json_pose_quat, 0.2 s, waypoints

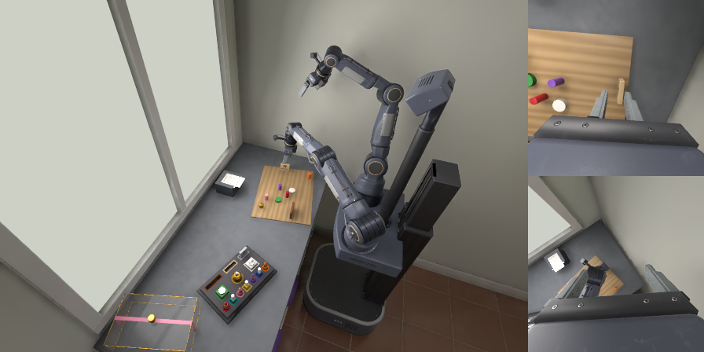R 462 -323 512, 41 -23 -88, -49 -87 0, 105. L 537 -236 105, 16 3 -99, 18 -98 0, 29. Base. Camera 211 963 1169, 26 -67 -70, -93 -36 0
{"right": {"position": [0.462, -0.323, 0.512], "rotation": [0.060, 0.938, -0.246, 0.235], "gripper": 0.105}, "left": {"position": [0.537, -0.236, 0.105], "rotation": [0.008, -0.993, -0.088, -0.083], "gripper": 0.029}, "base": [0.000, 0.000, 0.000]}

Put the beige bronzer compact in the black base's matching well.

{"right": {"position": [0.463, -0.323, 0.512]}, "left": {"position": [0.537, -0.249, 0.091], "rotation": [0.005, -0.993, -0.084, -0.086]}}
